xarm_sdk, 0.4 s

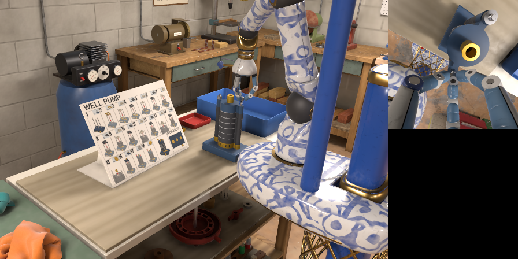R 362 -107 268, 0 0 -100, 1 -100 0, 13, tips 0 -14 146, 12 7 146, -13 7 145. Base. Camera -424 1081 737, 60 -70 -40, -75 -66 4
arm.set_servo_cartesian([362.4, -107.2, 268.3, 179.8, 0.0, 0.5])
arm.set_gripper_position(76)
arm.move_thumb(0.0, -14.2, 145.8)
arm.move_index(12.3, 6.9, 145.5)
arm.move_middle(-12.9, 7.0, 145.3)
base.move(0.0, 0.0, 0.0)

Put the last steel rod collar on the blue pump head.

arm.set_servo_cartesian([362.7, -107.1, 260.7, 179.7, -0.1, 0.4])
arm.set_gripper_position(0)
arm.move_thumb(0.0, -7.9, 142.7)
arm.move_index(4.0, 1.3, 141.2)
arm.move_middle(-4.9, 2.3, 141.3)
